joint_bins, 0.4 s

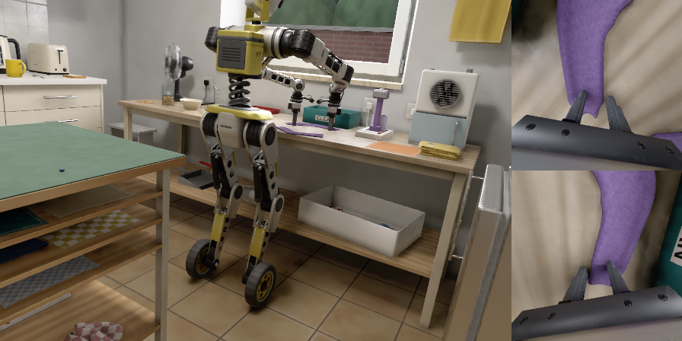R joints 68 21 -86 50 75 -70 -74, 575 -183 794, 7 2 -100, 96 25 7, 36. L joints 68 3 -92 53 69 -74 -7, 522 14 794, 7 3 -100, -88 -48 -8, 36. Torso joints 439. Base. Camera -1410 -961 1121, 82 51 -28, 55 -83 8

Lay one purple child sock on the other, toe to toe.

129 129 128 131 127 127 130 69 129 129 129 131 129 126 129 69 128 128 128 128
